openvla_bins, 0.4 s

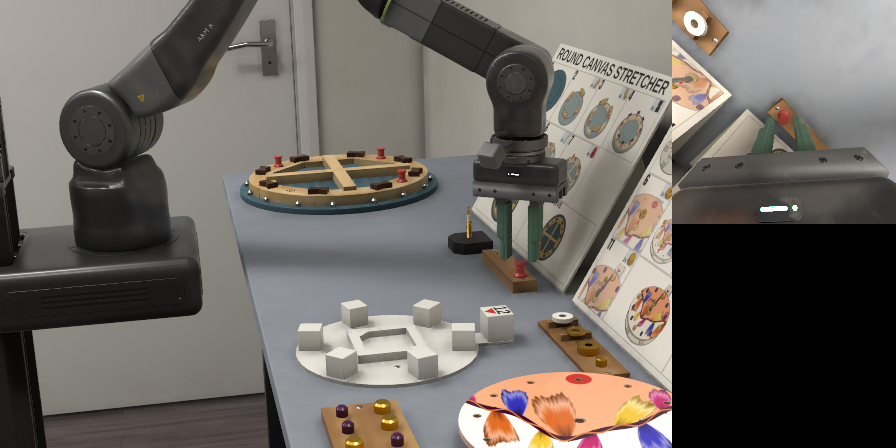R 238 34 1450, 4 96 27, -89 -9 45, 26. Base. Camera 488, -5 -96 -27

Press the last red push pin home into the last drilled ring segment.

128 137 130 128 128 128 61 128 128 128
